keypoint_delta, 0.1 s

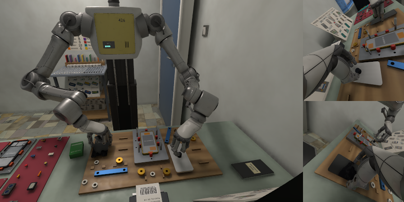R -243 518 565, 1 100 1, 100 -2 9, 44, tips 12 8 134, 16 90 135, 7 47 77, -11 44 68. L 129 479 488, -2 100 -2, 78 3 62, 29, tips 15 -28 134, 25 -73 135, 7 -73 135, -11 -44 72. Base. Camera 544, 0 45 89, 100 -1 0

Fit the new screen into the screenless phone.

R501489500515499501486500498t500508500i500493500m500500497r500500497 L500500500503500503496499497t500500500i500500500m500500500r500500499 B500500500
